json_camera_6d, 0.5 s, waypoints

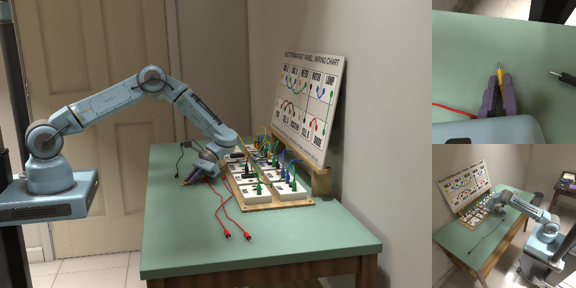R -93 124 1495, -64 71 -31, -58 -18 79, 11. Base. Camera 1304, -6 -97 -25
{"arm": {"position": [-0.093, 0.124, 1.495], "rotation": [-0.505, -0.685, -0.525, -0.583, -0.177, 0.793], "gripper": 0.011}, "base": [0.000, 0.000, 0.000]}

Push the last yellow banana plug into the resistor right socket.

{"arm": {"position": [-0.086, 0.095, 1.490], "rotation": [-0.573, -0.599, -0.560, -0.585, -0.180, 0.791], "gripper": 0.000}, "base": [0.000, 0.000, 0.000]}
